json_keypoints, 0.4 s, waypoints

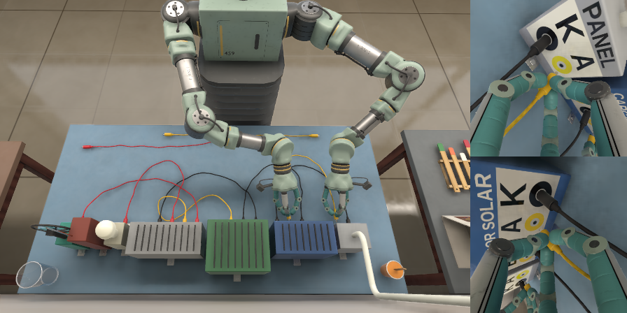R 618 170 57, 77 16 -61, -63 25 -73, 6, tips 0 -8 145, 12 3 145, -13 5 146. L 618 343 57, 80 0 -60, 60 0 80, 8, tips 0 10 145, 12 -4 146, -13 -4 145. Base. Camera 860 -24 1007, -44 1 -90, 0 100 1
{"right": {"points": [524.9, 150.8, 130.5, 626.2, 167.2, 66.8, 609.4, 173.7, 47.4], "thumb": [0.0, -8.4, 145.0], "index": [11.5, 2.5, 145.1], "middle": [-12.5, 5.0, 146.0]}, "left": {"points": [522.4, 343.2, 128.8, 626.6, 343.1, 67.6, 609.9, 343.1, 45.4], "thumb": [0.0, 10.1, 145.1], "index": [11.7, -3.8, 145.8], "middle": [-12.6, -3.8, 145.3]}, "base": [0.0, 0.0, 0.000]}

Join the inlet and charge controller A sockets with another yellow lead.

{"right": {"points": [545.0, 153.1, 128.7, 644.1, 170.1, 62.5, 631.5, 175.0, 47.8], "thumb": [0.0, -3.5, 142.5], "index": [0.9, 0.3, 140.6], "middle": [-1.5, 0.7, 141.1]}, "left": {"points": [540.9, 341.4, 127.4, 642.3, 341.2, 62.5, 630.2, 341.2, 46.6], "thumb": [0.0, 8.2, 144.5], "index": [-0.4, -1.6, 139.9], "middle": [0.3, -0.9, 138.7]}, "base": [0.6, 0.1, -0.001]}
